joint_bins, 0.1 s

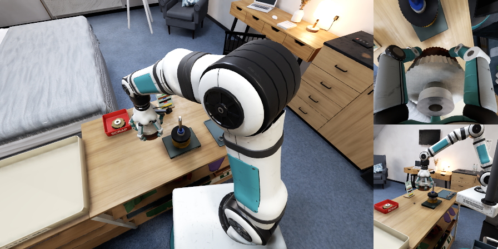R joints -39 16 109 1 55 -84, 442 311 225, -1 1 -100, -53 85 1, 96, tips 0 -57 146, 53 -17 146, 33 45 146, -33 44 146, -52 -17 146. Torso joints 724. Base. Head -5 54. Camera 15 182 821, 59 -6 -81, -9 -100 0

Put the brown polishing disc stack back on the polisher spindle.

137 122 129 129 134 115 131 128 128 128 128 128 128 128 128 128 128 128 128 128 128 128 128 128 128 128 128 128
